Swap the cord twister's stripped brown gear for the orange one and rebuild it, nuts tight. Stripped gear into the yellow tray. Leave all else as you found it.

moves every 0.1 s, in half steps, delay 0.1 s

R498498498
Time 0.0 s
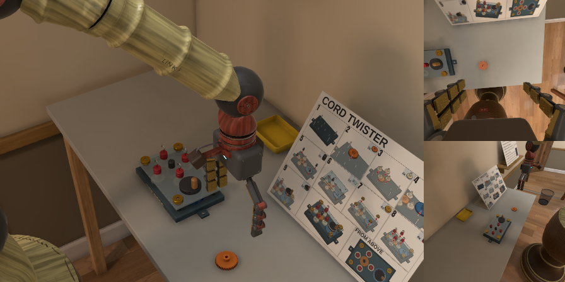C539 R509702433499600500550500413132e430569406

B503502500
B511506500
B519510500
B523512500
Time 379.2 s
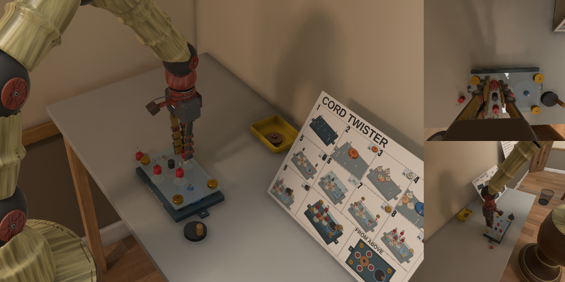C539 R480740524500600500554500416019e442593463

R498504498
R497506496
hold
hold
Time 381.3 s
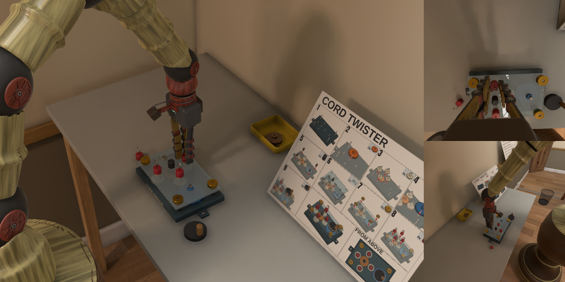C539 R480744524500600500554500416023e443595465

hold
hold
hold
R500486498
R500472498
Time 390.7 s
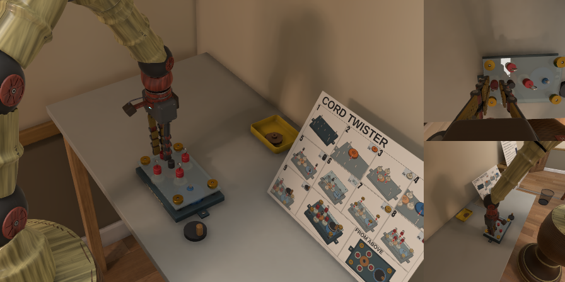C539 R465743527500600500554500416027e435593466

hold
R500496498
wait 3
R500486498
R499474496
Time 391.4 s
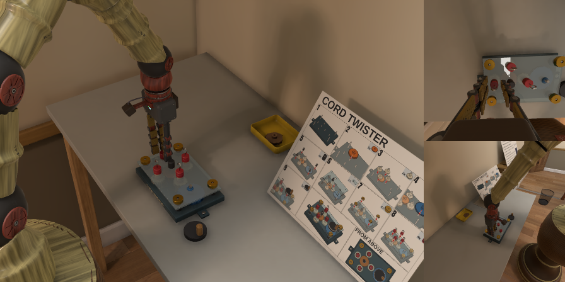C539 R465743527500600500554500416032e435592466

R499456496
R499444494
R503444490
R505456479500500500497
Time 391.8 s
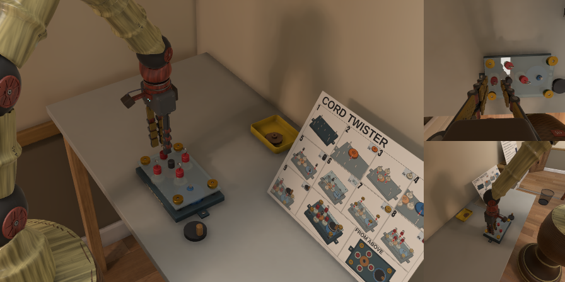C539 R465735527500600500554500416032e433588462

R516470457
R525484434
R532496415
R537502404
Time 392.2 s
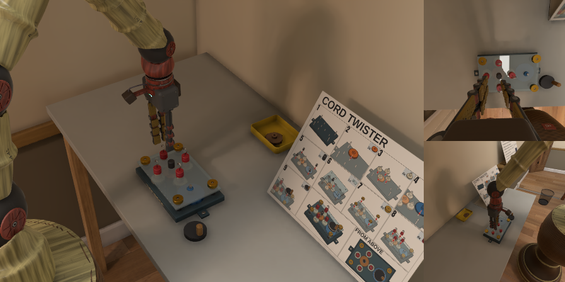C539 R468729518500600501554501416031e433583454

R538506400
R538506400
R538506400
R538506400
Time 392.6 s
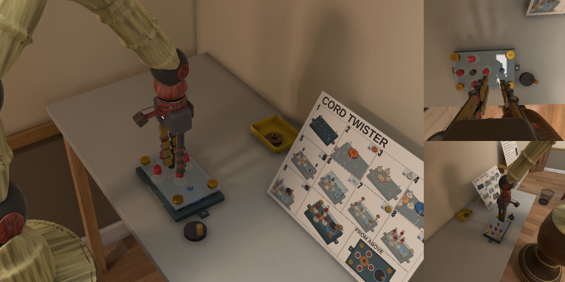C539 R477730498500600501554501416029e435579444

R540506399
R539506404
R534510414
R526514428496500499500
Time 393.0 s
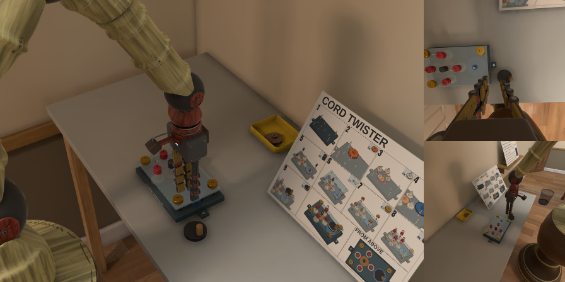C539 R485732477499600502554502416029e439578434

R518520453
R509526477
R503530492
R499526496
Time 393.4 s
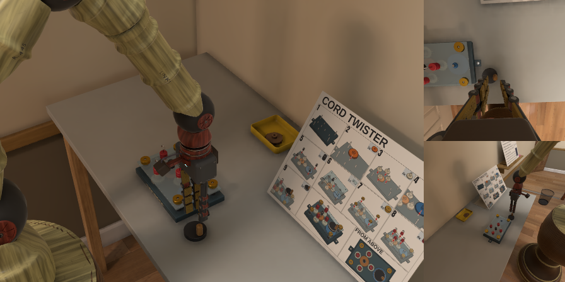C539 R489737467500600500554501416029e443579432

R500520498
R500514498
R499508496
hold
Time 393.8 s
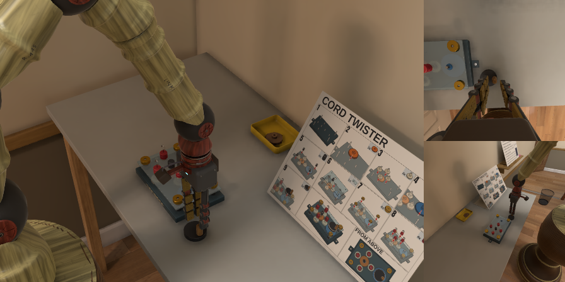C539 R489742467500600500554500416029e446582435

hold
hold
R498504498
R497514496
R497526496
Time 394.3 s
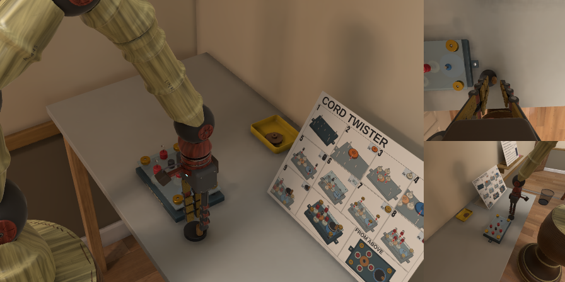C539 R489743466500600500554500416029e446583435

R499534496
R500530498
R500518498
R500506498
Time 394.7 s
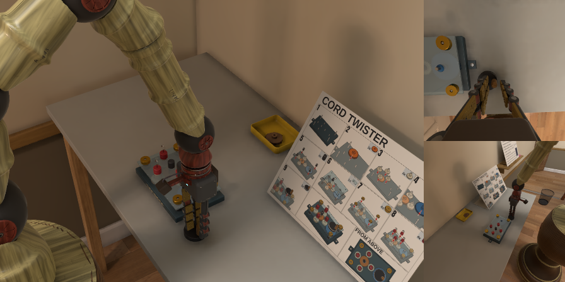C539 R489750466500600500554500416029e451587438

hold
hold
R498498498502500500471
hold
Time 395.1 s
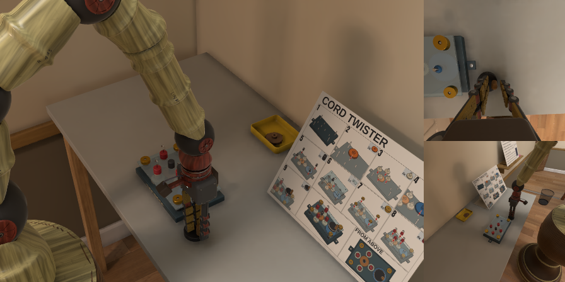C539 R489751466500600500554500416029e451588439

R499498496500500500500
hold
R500496498
hold
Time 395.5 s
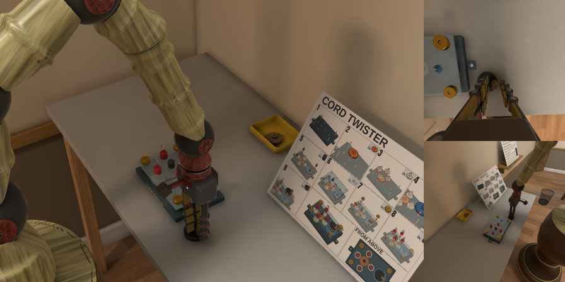C539 R489751466500600500554500416025e451588438

hold
hold
hold
hold
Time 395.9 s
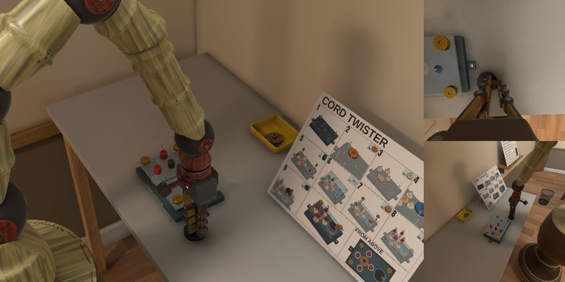C539 R489751466500600500554500416013e451588438

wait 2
R499488496
R499476496
R500456498
R498442500
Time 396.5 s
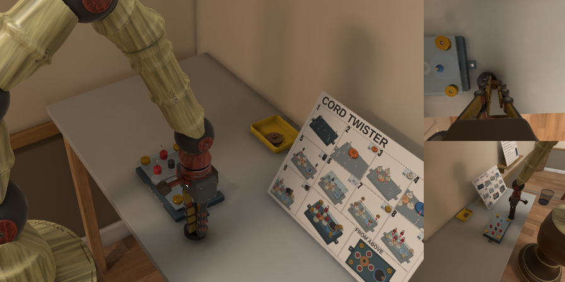C539 R489749466500600500554500416013e450586437

R497440506
R497448519500498500500
R497456547500496500500
R494460572500496502500
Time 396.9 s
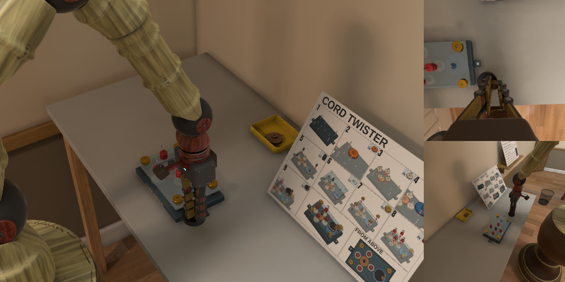C539 R489738468501600500554500416013e443580434

R490466584500494502500
R490468586
R490476572502496500500
R493486553502496502500
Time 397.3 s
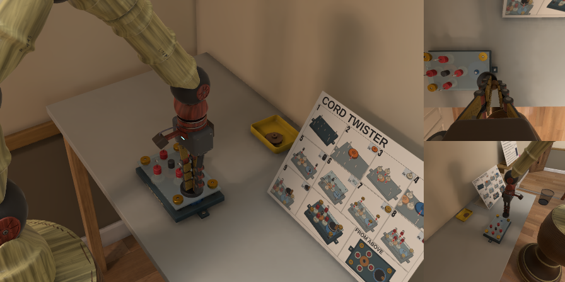C539 R487731486500600499557499418013e440579439

R496502531
R498514512
R498516502
R498516498
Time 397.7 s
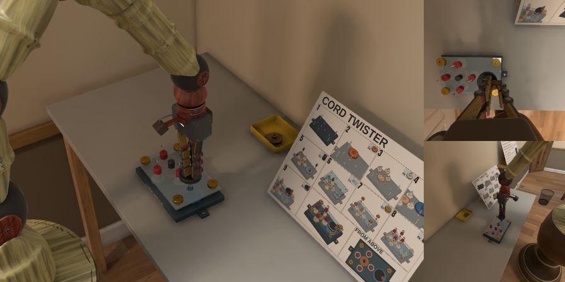C539 R486731494500600500559500419013e441581444

R499514496
R500510498
R500506498
R500504498
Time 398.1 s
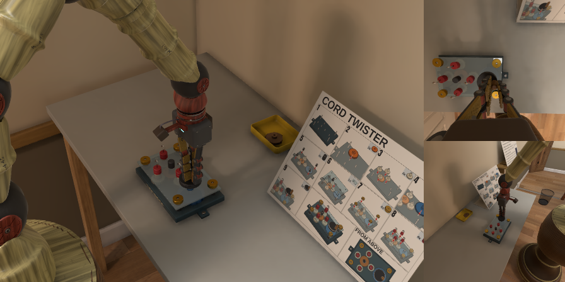C539 R486735494500600500559500419013e442583445

hold
hold
hold
R497500496
R497504496
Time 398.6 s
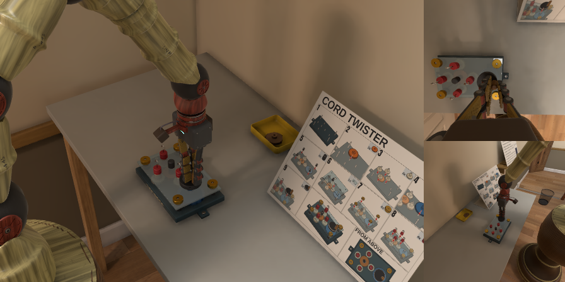C539 R486736494500600500559500419013e442583446

R497506496
R499504496
R499506496
R500508498
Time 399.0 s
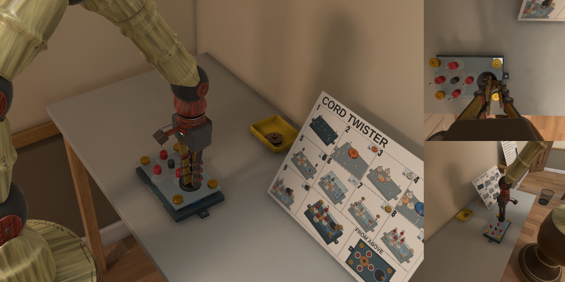C539 R486737494500600500559500419013e443584446

hold
hold
hold
hold
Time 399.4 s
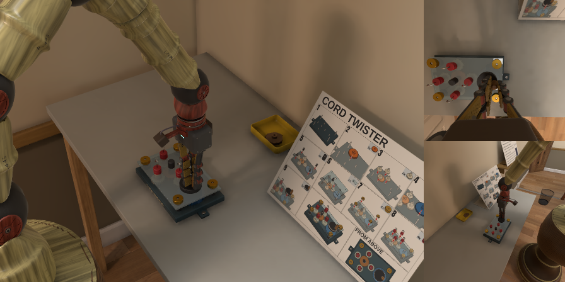C539 R486739494500600500559500419013e444585447

R499502496
R499506496
R500510498
R500514498
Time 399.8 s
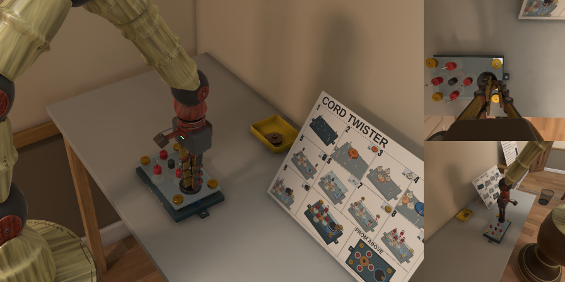C539 R486739494500600500559500419013e444585447

R498518498
R498520498
R498520498
hold
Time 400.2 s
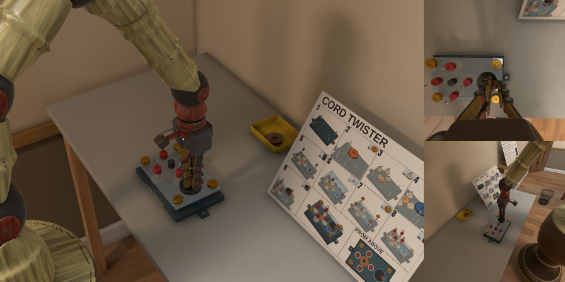C539 R486740494500600500559501419013e445586448

hold
R497506496
R497494496500498500517
R497492496
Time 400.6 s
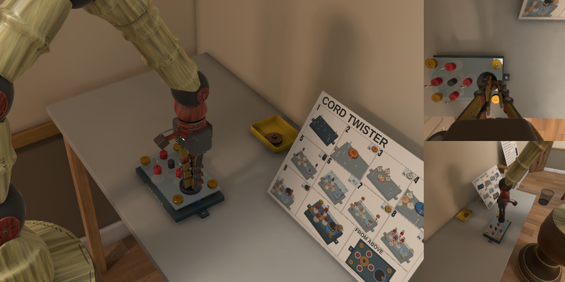C539 R486740494500600500559500419013e445586448

R497492496500500500500
R497492496
hold
hold
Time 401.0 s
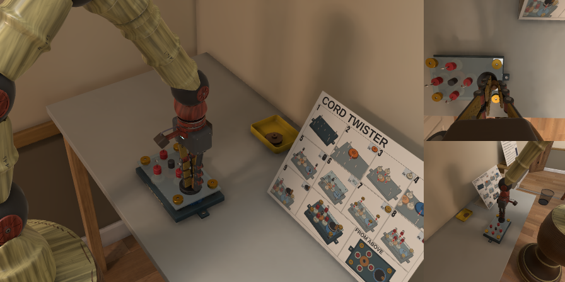C539 R486739494500600500559500419017e444585447

hold
hold
hold
hold
R498488498
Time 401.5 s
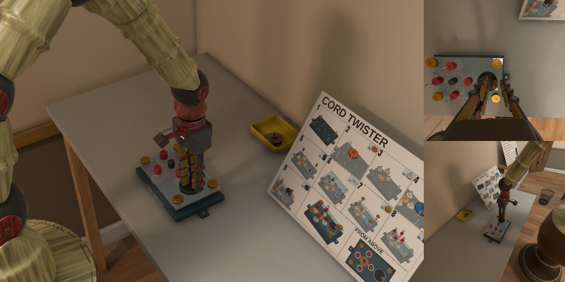C539 R486739494500600500559500419030e444585447

R498476498
R499456496
R497438492500500500540
R490420485500500500540
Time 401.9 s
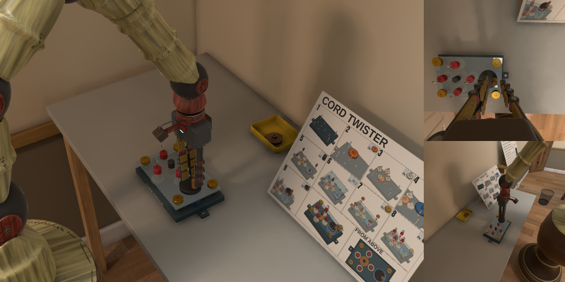C539 R486733494500600500559500419030e442583445

R479410477500500500540
R473406469500500500540
R471408468500500500540
R475422469498500500537
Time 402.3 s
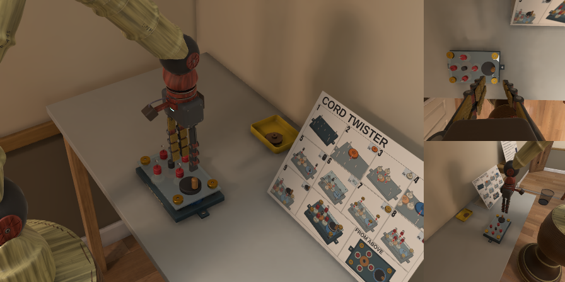C539 R482714489501600501559500419048e431573434

R481436476
R486456484
R490472489
R495486493
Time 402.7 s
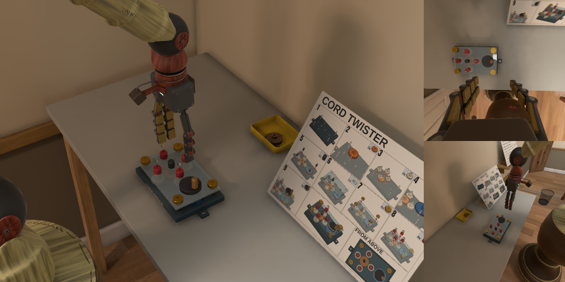C539 R478703485501600500559500419081e422568424

hold
hold
hold
hold
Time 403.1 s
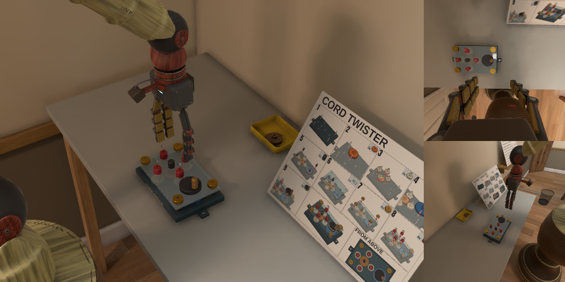C539 R478702485500600500559500419081e422568423

hold
hold
hold
hold
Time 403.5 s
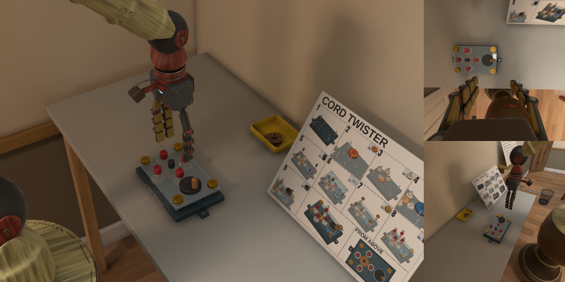C539 R478702485500600500559500419081e422568423

hold
hold
hold
hold
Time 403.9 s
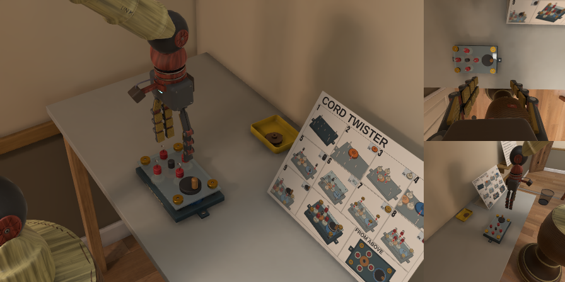C539 R478702485500600500559500419081e422568423

done
